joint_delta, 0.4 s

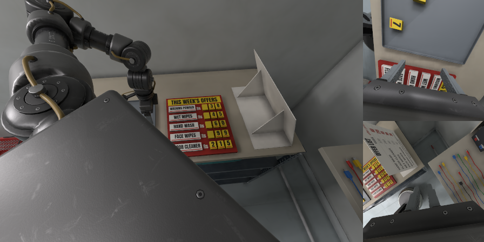R joints -55 147 69 82 -75 26 113, 623 -273 471, 23 19 -96, 47 -88 -6, 20. L joints 87 77 -115 131 -68 -19 100, 299 442 132, 0 0 -100, 65 76 0, 90. Torso joints 839. Base. Head 44 58. Camera 99 49 720, 38 37 -85, 70 -72 0

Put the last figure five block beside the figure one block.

L499515501497500501483500 B500500500 E499500
